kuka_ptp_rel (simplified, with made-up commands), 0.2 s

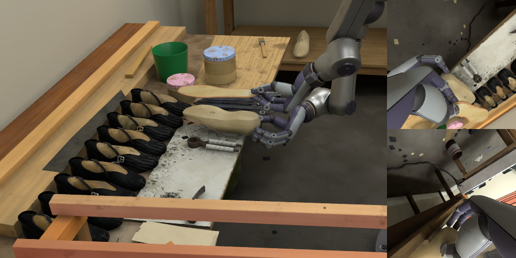R joints 36 118 53 -71 -73 -123, 595 -204 22, 97 3 22, 6 93 -36, 36, tips 17 25 136, 25 77 138, 6 79 138, -14 78 134. L joints -35 104 65 32 -37 147, 591 -186 142, 90 -43 0, 0 1 100, 0, tips 17 -44 136, 23 -58 137, 6 -59 137, -12 -54 134. Camera 740 1017 780, 2 -86 -52, -100 3 -9

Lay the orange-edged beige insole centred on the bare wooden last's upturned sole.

L: PTP_REL {A1 -0.60, A2 0.46, A3 -1.17, A4 1.82, A5 0.46, A6 -1.17}
